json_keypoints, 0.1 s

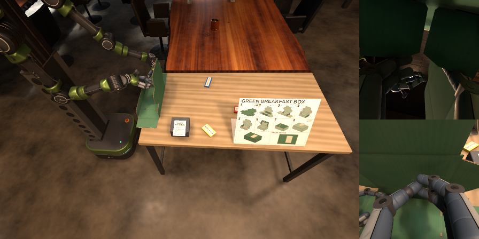R 615 -50 1001, 84 17 -51, 19 -98 -1, 0, tips 0 -4 144, 12 5 146, -12 3 144. L 585 103 885, -6 -99 -11, 99 -5 -11, 50, tips 0 50 151, 12 -19 144, -12 -16 143. Base. Camera 938 -889 1817, -11 56 -82, 99 8 -7
{"right": {"points": [513.7, -70.1, 1062.3, 612.9, -40.1, 1000.9, 616.7, -59.8, 1000.7], "thumb": [0.0, -4.0, 143.9], "index": [11.5, 4.8, 145.7], "middle": [-11.5, 2.8, 144.3]}, "left": {"points": [592.0, 222.3, 898.4, 619.4, 101.5, 881.2, 549.8, 105.0, 889.2], "thumb": [0.0, 49.7, 151.3], "index": [11.5, -19.1, 143.8], "middle": [-11.5, -16.1, 143.2]}, "base": [0.0, 0.0, 0.000]}

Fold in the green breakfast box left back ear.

{"right": {"points": [553.7, -69.2, 1062.4, 656.3, -41.1, 1006.0, 659.7, -60.9, 1006.0], "thumb": [0.0, -4.5, 143.9], "index": [11.5, 5.6, 145.9], "middle": [-11.5, 6.7, 145.5]}, "left": {"points": [586.7, 220.7, 883.1, 611.5, 99.8, 865.2, 544.8, 103.4, 877.1], "thumb": [0.0, 49.0, 151.4], "index": [11.5, -15.7, 142.9], "middle": [-11.5, -15.8, 143.0]}, "base": [-0.2, -0.1, 0.000]}
